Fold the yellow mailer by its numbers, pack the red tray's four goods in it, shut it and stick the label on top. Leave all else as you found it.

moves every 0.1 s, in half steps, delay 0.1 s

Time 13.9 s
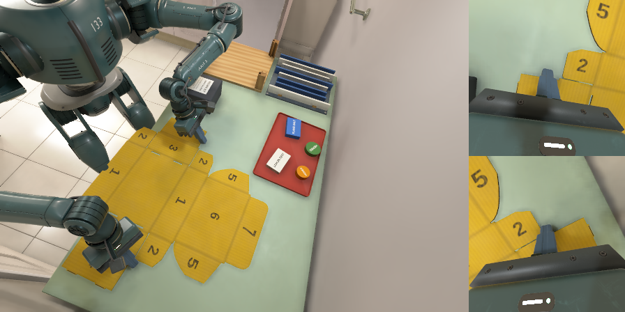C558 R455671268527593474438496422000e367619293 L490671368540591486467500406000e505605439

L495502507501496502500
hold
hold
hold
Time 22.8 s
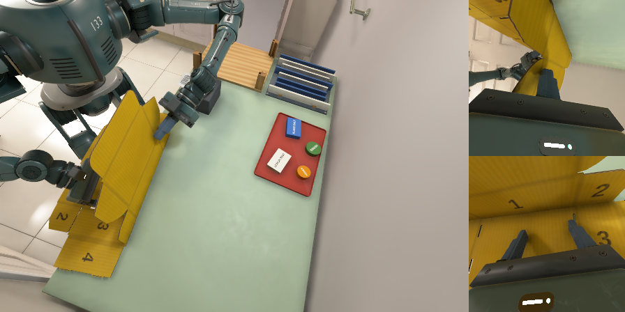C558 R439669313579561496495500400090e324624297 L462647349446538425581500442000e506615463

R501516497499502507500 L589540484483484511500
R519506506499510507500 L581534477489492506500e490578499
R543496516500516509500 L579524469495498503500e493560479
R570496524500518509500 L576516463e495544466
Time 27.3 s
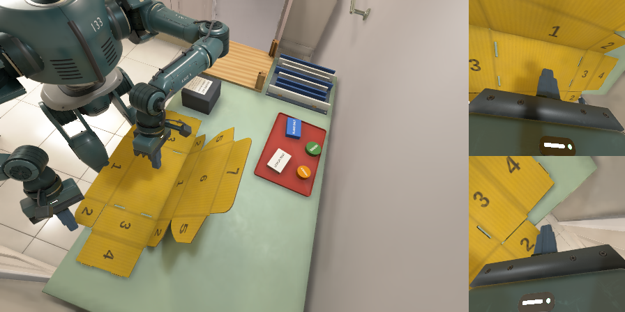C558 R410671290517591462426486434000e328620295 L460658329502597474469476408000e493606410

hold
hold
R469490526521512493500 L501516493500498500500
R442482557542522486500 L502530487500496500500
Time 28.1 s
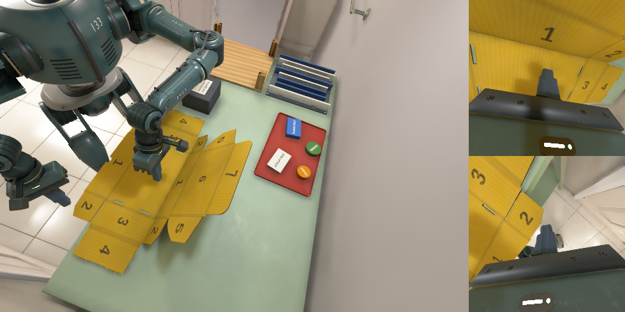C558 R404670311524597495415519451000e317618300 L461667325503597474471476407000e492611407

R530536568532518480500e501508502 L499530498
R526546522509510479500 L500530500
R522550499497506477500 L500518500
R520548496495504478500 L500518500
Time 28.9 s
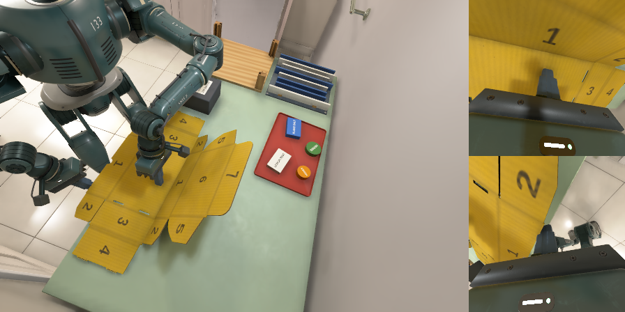C558 R411682322547588505417545466000e315621301 L461671325503596473471475408000e492613407

hold
R502504504501502502500
R502500508501504502500
R500482509499500498500
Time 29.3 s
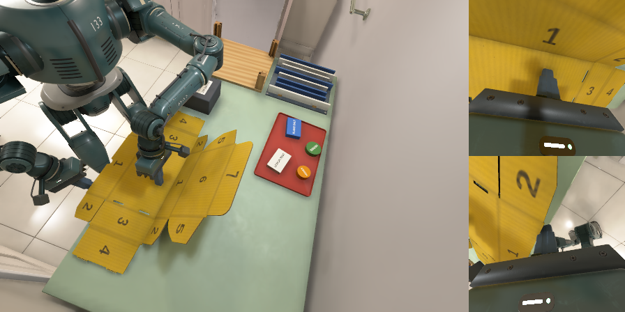C558 R411682322547588504417545468000e315621301 L461671325503596473471475408000e492613407

R503460505496496497500
R508444498493494495500
R515436494492492493500
R525432491486484487500
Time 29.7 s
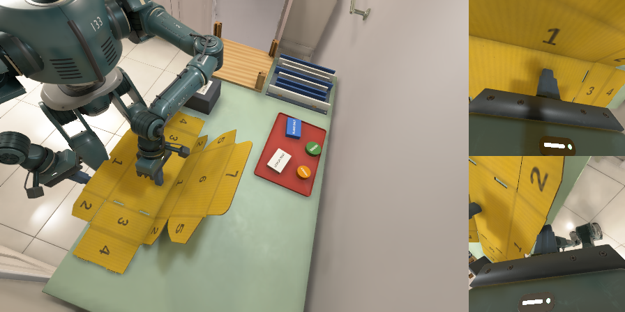C558 R412672323550587502420547463000e314619302 L461671325503596473471475408000e492613407

R533434489480478484500
R534448488480478484500
R532466492482482487500
R529474491483484486500
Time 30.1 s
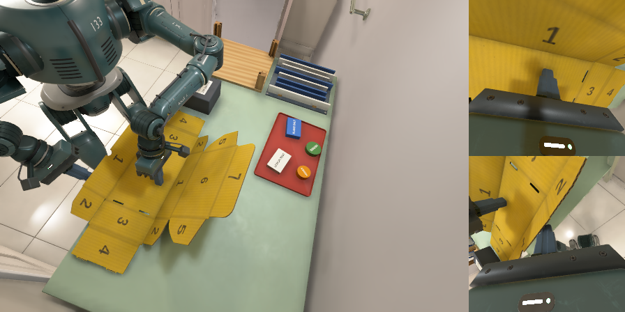C558 R418662321558582499431548446000e315618301 L461670325503596473471475408000e492613407

R532476492483484486500
R545480487480480484500
R561484483479474482500
R569498481482472483500
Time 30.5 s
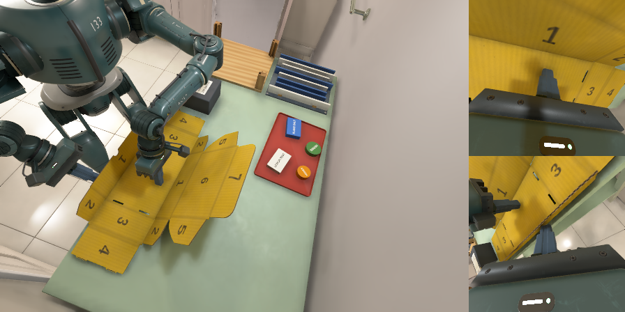C558 R426658318566575496444546431000e319619299 L461670325503596473471475408000e492613407

R568510479487472484500
R558524482489474483500e528510489
R544532485490476485500
R527524490493484490500
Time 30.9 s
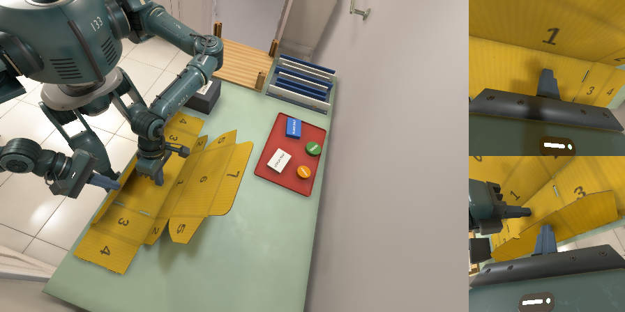C558 R438662314574567503463544418000e325621297 L461671325503596473471475408000e492613407

hold
hold
hold
hold
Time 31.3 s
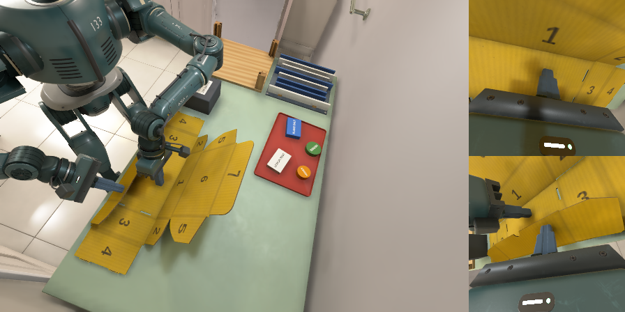C558 R438663314575566504466543416000e325621297 L461671325503596473471475408000e492613407

R484490504507514508500
R463474511510526515500
R451476515511528517500
R453490514511522512500
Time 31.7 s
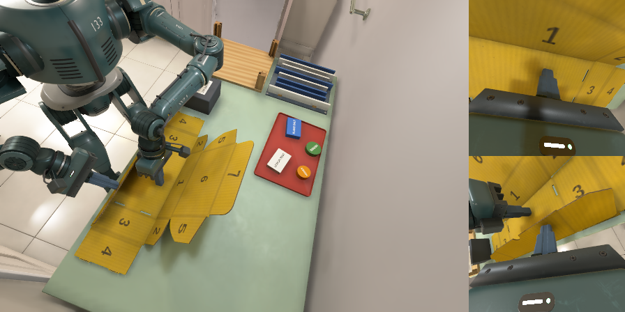C558 R433659316570571498453545424000e322619298 L461671325503596473471475408000e492613407

R457498512510520510500
R455502506510516515500
R457510480513502532500
R455520451518484550500
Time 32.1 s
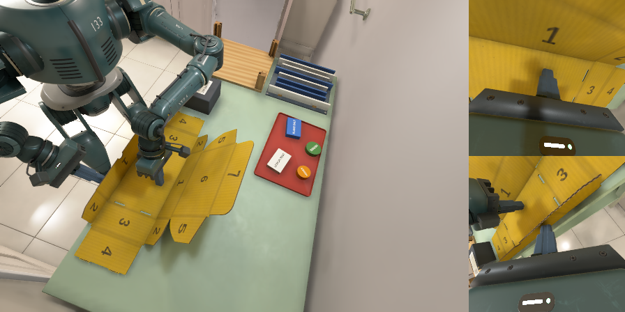C558 R423659317560580498440543433000e318618299 L461671325503596473471475408000e492613407

R455526442522474557500
R455532447523472558500
R455542459521472559500
R459550470519474556500
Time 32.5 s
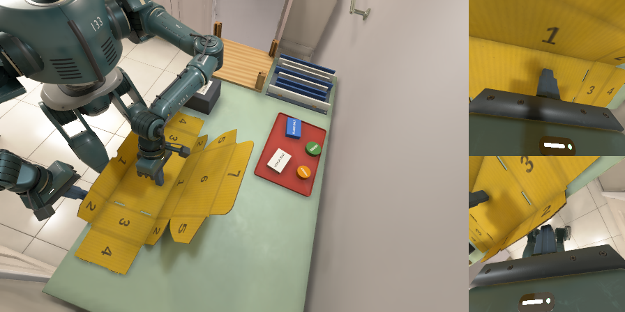C558 R414665306522595520439530427000e328618295 L461671325503596473471475408000e492613407

R475536484511484537500
R490516494
hold
hold
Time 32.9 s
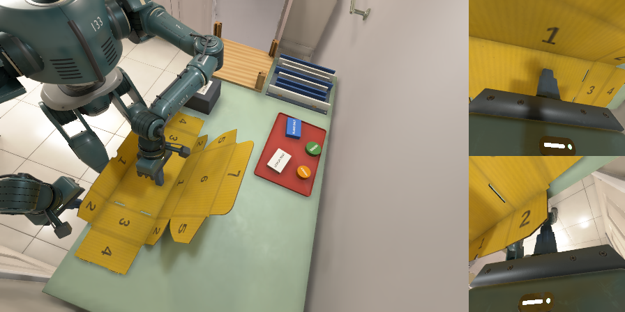C558 R410670305505596527440524424000e334619294 L461671325503596473471475408000e492613407

hold
hold
R503502496
R502504495
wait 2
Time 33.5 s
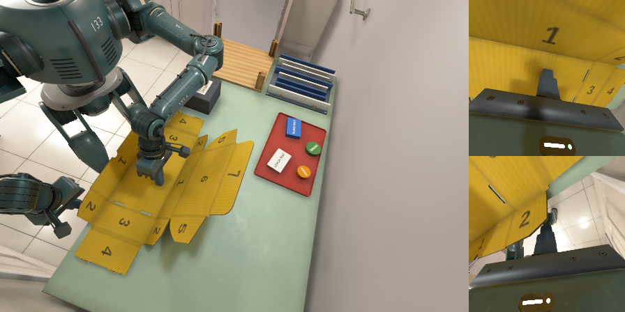C558 R411670304505596526440524424000e334619294 L461671325503596473471475408000e492613407

hold
R528492469504498500500
R555482443509496500500e564496488
R583474455517498498500e585496488
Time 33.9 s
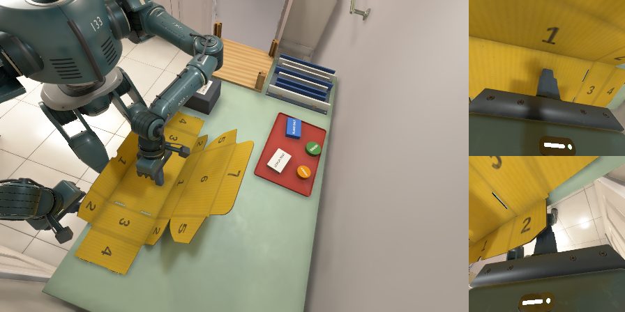C558 R416668298505595529441527424000e340619293 L461671325503596473471475408000e492613407

R591472492521500497500e594498492
R588474527529500495500e583506498
R570482553531500494500e560510502
R545494571525500496500
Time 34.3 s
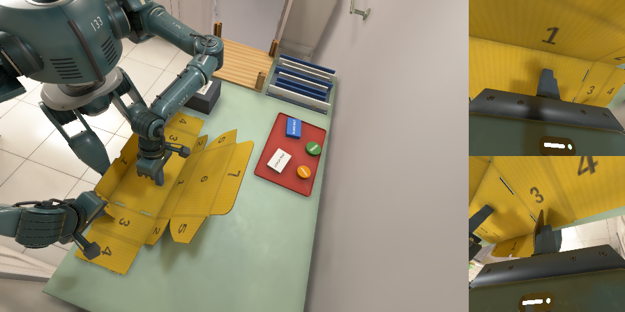C558 R433663302508588547442542430000e356620292 L461671325503596473471475408000e492613407

R522504579517500498500
R496510577512500498500
R481514558508500498500
R496504500502500499500
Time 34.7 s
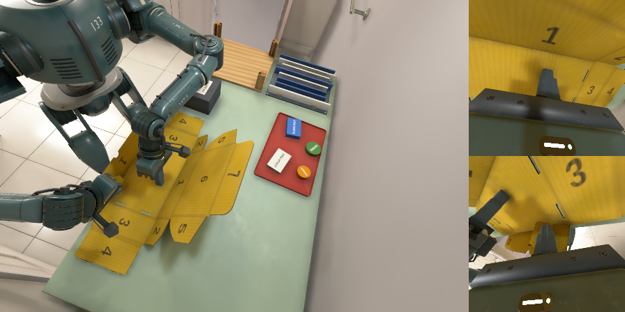C558 R434664317509583555443550434000e355623292 L461671325503596473471475408000e492613407

R515490444494500501500
R505490413485500501500
R489498408479502503500
R508494407475510495500
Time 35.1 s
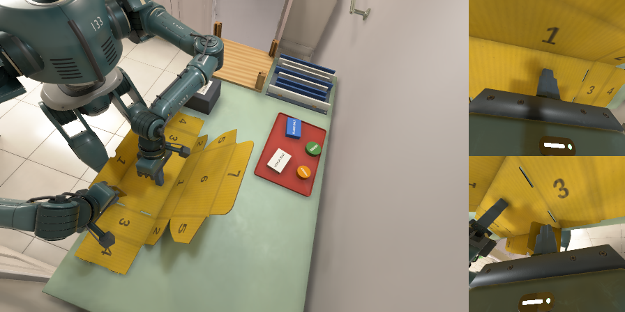C558 R434663302509588547442543430000e357620292 L461671325503596473471475408000e492613407

R547486411473518487500
R581488422472522481500e538478502
R599492435473522480500
R605496443473522480500
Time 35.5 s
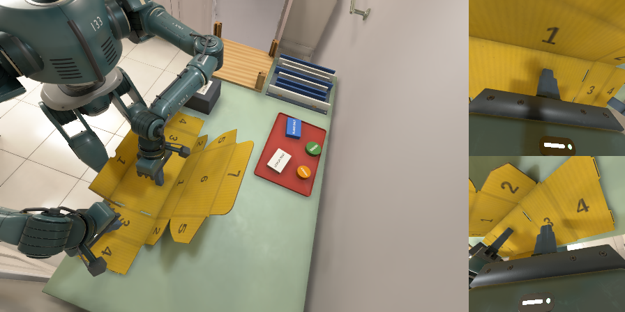C558 R447660286523593528437536431000e364617292 L461671325503596473471475408000e492613407

R607498446473522480500
R608496448473524480500
R607500453478522480500
R586528490499514482500
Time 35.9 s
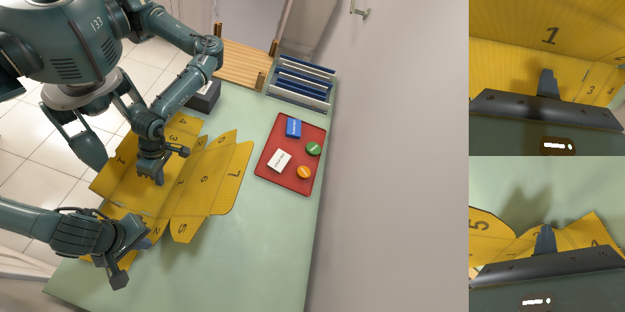C558 R469659275538592507431533436000e378616296 L461671325503596473471475408000e492613407

R556552529523506488500
R502534533527502499500
R458494523521500514500
R428472527522500529500
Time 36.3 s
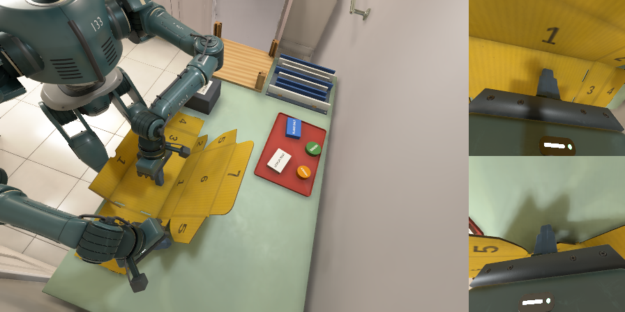C558 R471664280539590519429542443000e381620297 L461671325503596473471475408000e492613407

R426472547531498536500
R440478569540496528500
R462488585545496516500
R494504590533504502500
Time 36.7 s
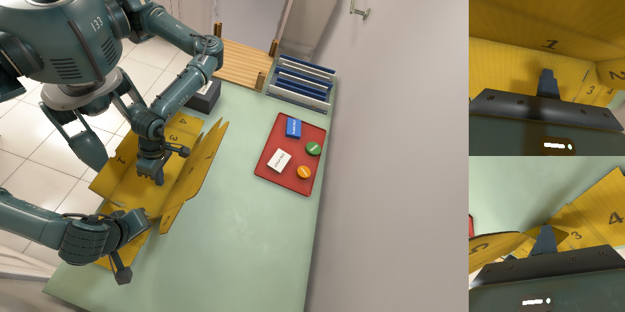C558 R459659293522587543423543453000e378619296 L461671325503596473471475408000e492613407

R522516586517514493500
R541528567508518489500
R544532540506516490500
R509508500502502499500
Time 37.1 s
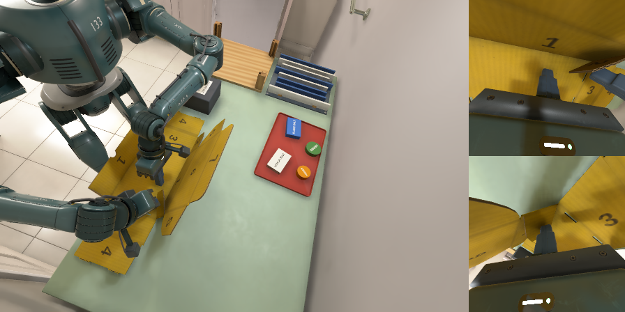C558 R466664307532582548421551465000e376625296 L461671325503596473471475408000e492613407

R466476462495488507500e493472495
R457468421485482510500
R471472404480484509500 L497510504
R477442428481482503500 L500474521502498499500
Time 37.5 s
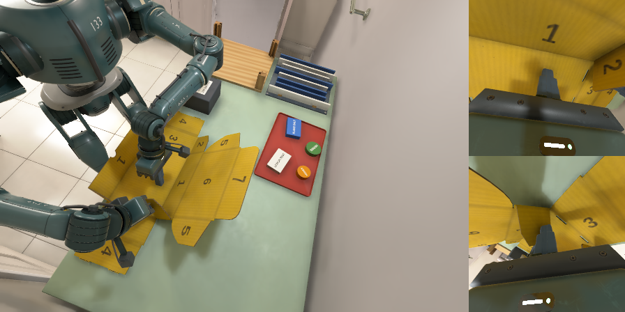C558 R459659294523587543422543454000e377619296 L461671325503596473471475408000e492613407

R471404472483478498500 L504438545500496496500e521456534
R473406538480470493500 L519428576497494495500
R482442592476462490500 L532454601499494494500
R492478623475458488500 L542474611500494496500
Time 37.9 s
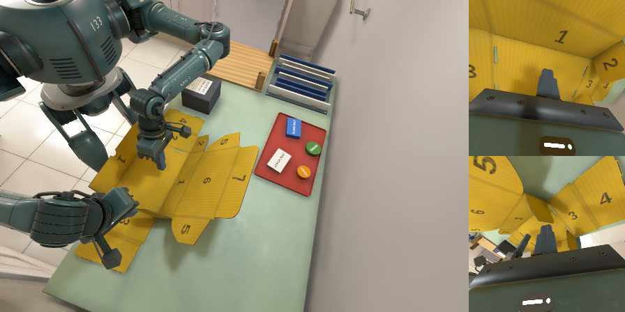C558 R454642299519592534436538433000e373610295 L464660339507596473474476407000e498606419

R494502628475456488500 L543476613500496496500
R495546605475456488500 L543478613500496496500e531486611
R500588571476458490500 L548484606501496493500e522486611
R500620538485468492500 L572494582501494493500e514496606
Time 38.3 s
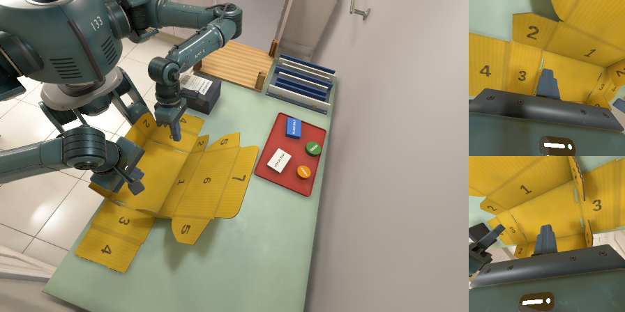C558 R454650321517596522463527411000e373613294 L474655362512595472476475406000e505603442

R502628517493482495500 L597506552502494495500
R502608504496492497500 L614514522502494495500
R501578502 L613524502498496496500
R501536502500500500500 L573542472483498502500
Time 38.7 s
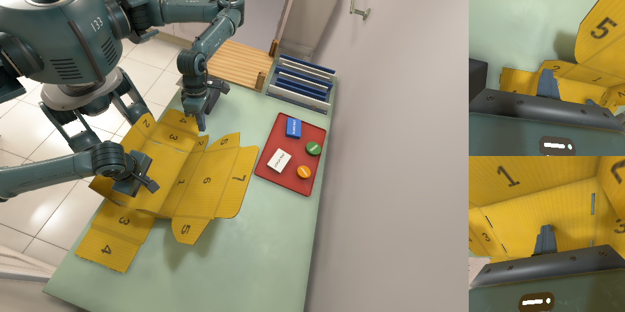C558 R454671323518597519472523407000e372622295 L495657368516595472478476405000e507606456

R498524501 L536558449472498506500
L510546456476500506500
L501518481
hold
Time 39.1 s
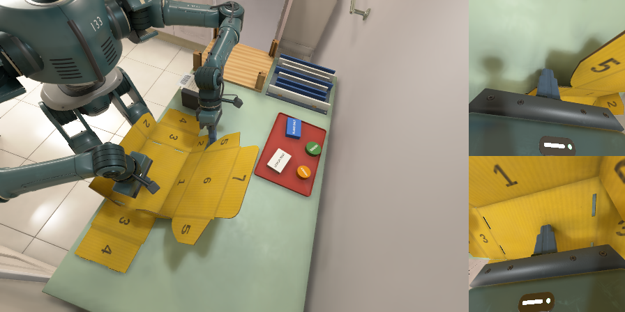C558 R454671323518596519472524407000e372622295 L499665361513590459480462410000e507613458

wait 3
L501502497
L502502495
hold
L501502497
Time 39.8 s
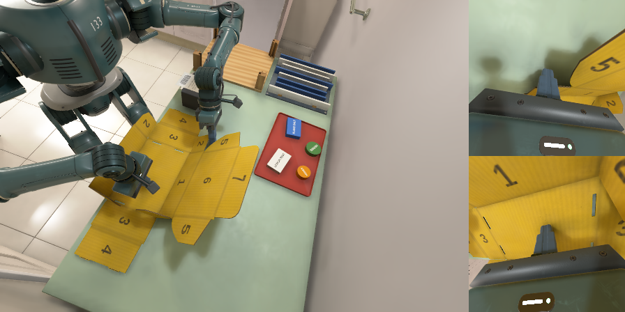C558 R454671323518596519472524407000e372622295 L499665361513590458480461410000e507613457

hold
hold
L485500510501500518500
L468494520500500534500
L443482517492498541500e496502534
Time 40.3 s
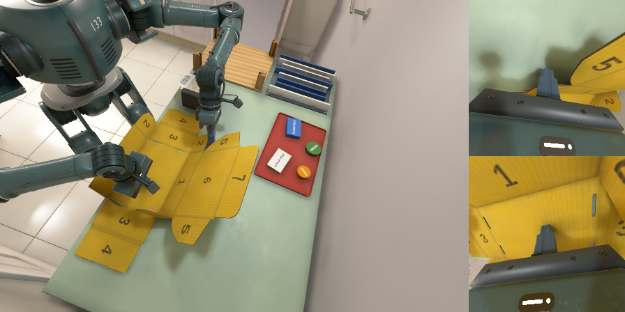C558 R454671323518597519472524407000e372622295 L496664363503591458484459410000e507614460

L421470502484498538500e496500527
L413470470476500527500
L422480440471500514500
L445498423479492500500
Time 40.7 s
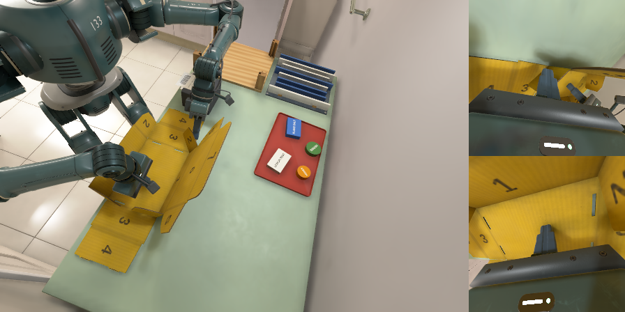C558 R454671323518597519472523407000e372622295 L480659358487582445494444417000e507615461

L470512416491486491500
L496528422499482489500
L512536443501484490500e498502437
Re500504500 L507508496500498500500
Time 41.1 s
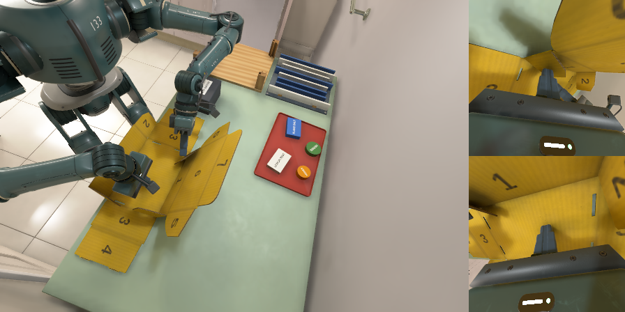C558 R454671323518596519472524407000e372622295 L477663344498581441500441419000e507616446

L494472549500514509500
L512466585506518511500
L525486596514518508500
L493504600523522501500
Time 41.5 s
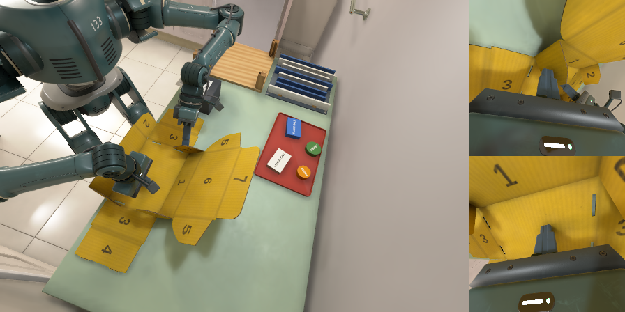C558 R454671323518597519472524407000e372621295 L479659358488583445495444417000e507613460

L441514600532530492500
L410516599538534486500
L403514598540534485500
L400514597540534485500e503470460
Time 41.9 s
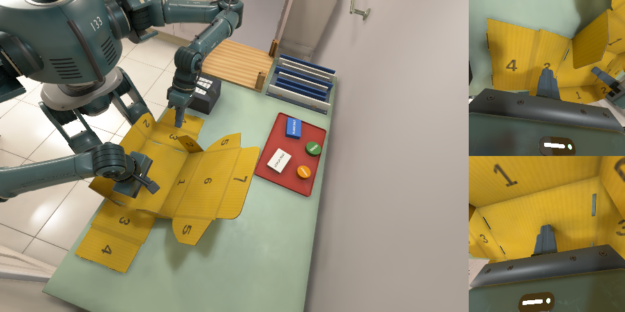C558 R454671323518597519472524407000e372621295 L464661378486594469472466410000e506611462

L402514592536532487500e502472444
L414520560526520493500e500486434
L425530525515510499500e497498424
L430536506509502500500
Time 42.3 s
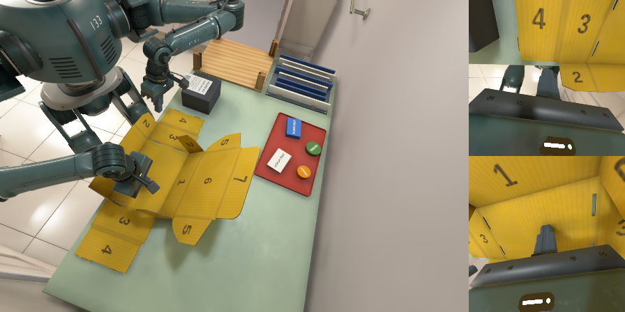C558 R454671323518597519472524407000e372621295 L446665392489599489457485411000e507607449

L434534492503500501500
L446530452481500503500
L472522415462498505500
L520498437464498506500
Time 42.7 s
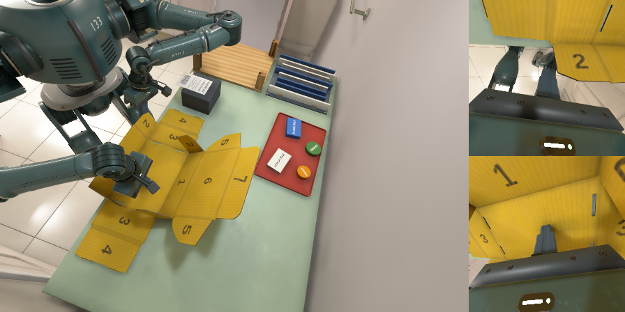C558 R454671323518596519472524407000e372621295 L435671383487597478458474413000e505612436

L565474478476498506500
L584460479478500510500
L577460454475500513500
L555466425471500514500e499508539
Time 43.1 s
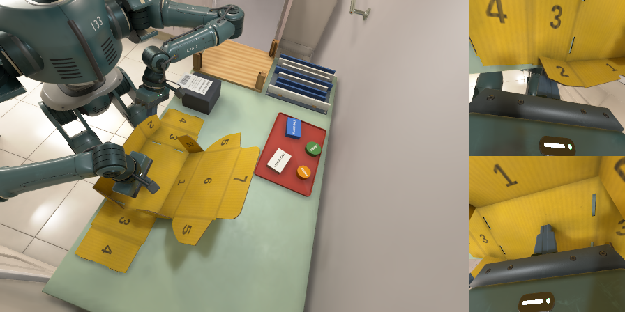C558 R454671323518597519472524407000e372621295 L448665376481590461461457419000e507613455

L529476411473500513500e502506499
L498490412481500508500
L476502422491500505500
L454514441
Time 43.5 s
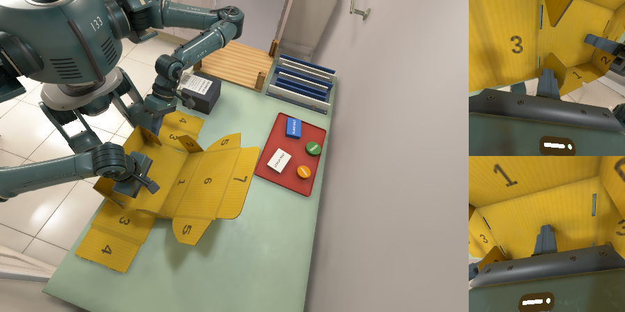C558 R454671323518597519472524407000e372621295 L449662359475583449464444426000e507614448

L451520460498498501500
L495506498
L546486534502500499500
L557484571505500497500
